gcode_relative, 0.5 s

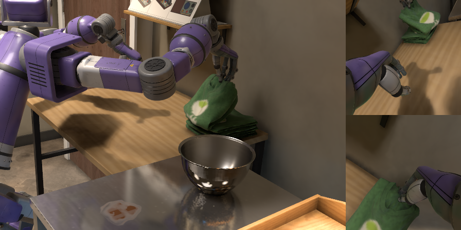R 527 -500 203, 7 -3 -100, 95 -31 7, 0, tips 15 40 125, 22 52 126, 4 50 125, -13 47 122. L 474 -132 137, 0 0 -100, -60 80 0, 31, tips 15 -24 125, 21 -70 125, 4 -70 125, -12 -70 121. Base. Camera -787 -1171 628, 78 51 -36, 57 -82 5

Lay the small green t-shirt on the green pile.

T1 G91 G1 X24.6 Y-9.1 Z-32.4 A-0.7 B-2.3 C-0.2 S0.0
T2 G91 G1 X0.0 Y0.0 Z0.0 A0.0 B0.0 C0.0 S30.9
